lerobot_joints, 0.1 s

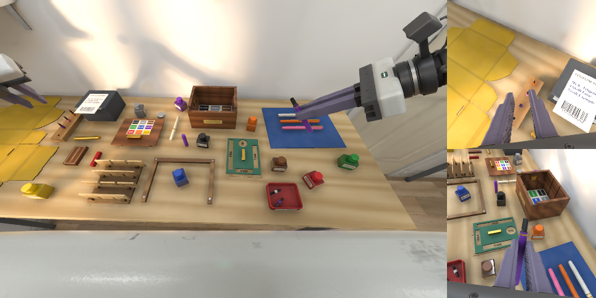R joints 81 80 -71 119 -66 59 -30, 441 -209 182, 30 64 -71, 90 -43 0, 12. L joints 121 78 -120 89 -110 69 52, 533 605 145, 43 35 -83, 62 -78 -1, 26. Torso joints 297. Base. Head 0 56. Camera 141 0 454, 56 0 -83, 0 -100 0
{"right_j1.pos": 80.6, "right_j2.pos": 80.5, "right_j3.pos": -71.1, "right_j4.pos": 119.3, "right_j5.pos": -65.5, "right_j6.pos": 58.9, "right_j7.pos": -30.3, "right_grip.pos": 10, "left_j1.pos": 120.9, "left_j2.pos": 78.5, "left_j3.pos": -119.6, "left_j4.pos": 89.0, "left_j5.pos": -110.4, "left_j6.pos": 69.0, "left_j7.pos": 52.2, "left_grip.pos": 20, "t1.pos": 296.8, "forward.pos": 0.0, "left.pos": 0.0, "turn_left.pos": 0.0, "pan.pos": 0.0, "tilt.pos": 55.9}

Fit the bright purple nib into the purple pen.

{"right_j1.pos": 80.6, "right_j2.pos": 80.5, "right_j3.pos": -71.1, "right_j4.pos": 119.3, "right_j5.pos": -65.5, "right_j6.pos": 58.9, "right_j7.pos": -30.3, "right_grip.pos": 0, "left_j1.pos": 116.0, "left_j2.pos": 79.0, "left_j3.pos": -120.8, "left_j4.pos": 87.1, "left_j5.pos": -112.6, "left_j6.pos": 62.2, "left_j7.pos": 54.4, "left_grip.pos": 20, "t1.pos": 296.8, "forward.pos": 0.0, "left.pos": 0.0, "turn_left.pos": 0.0, "pan.pos": -0.1, "tilt.pos": 55.9}
